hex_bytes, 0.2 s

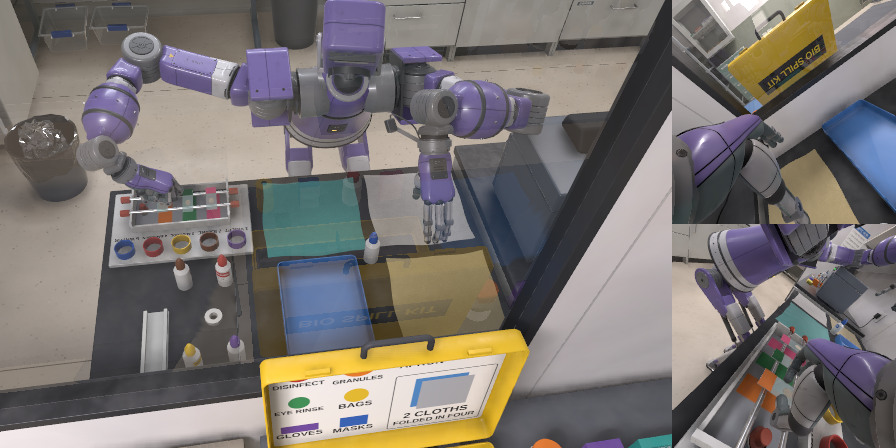R -378 1119 996, 2 100 1, 99 -2 15, 10, tips 18 28 107, 18 63 108, 7 44 67, -10 41 59. L 222 907 794, 0 100 0, -16 0 99, 96, tips 15 12 123, 21 -106 124, 4 -106 125, -13 -107 122. Base. Camera 1169, 4 76 64, 100 -5 0

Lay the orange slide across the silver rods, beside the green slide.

8017FF82A800800800EBD800800800800800800800800800800800800800800800800800800000800800800800800800800800800800800800800800800
